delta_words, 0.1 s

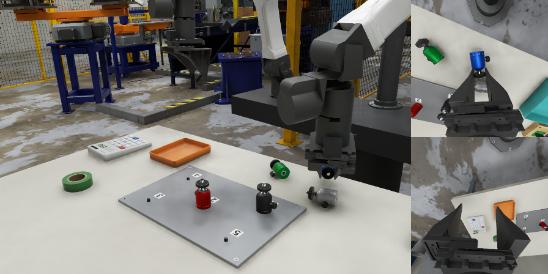R -27 173 1027, -6 100 -4, 46 -1 -89, 75. L 224 317 632, 3 100 9, 96 0 -29, 24. Camera 354, -2 34 94, 100 5 0

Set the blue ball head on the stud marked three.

R right 0 tipaway 0 L left 50 up 20 away 3 tipnear 13 cw 5 tipleft 8 close 10
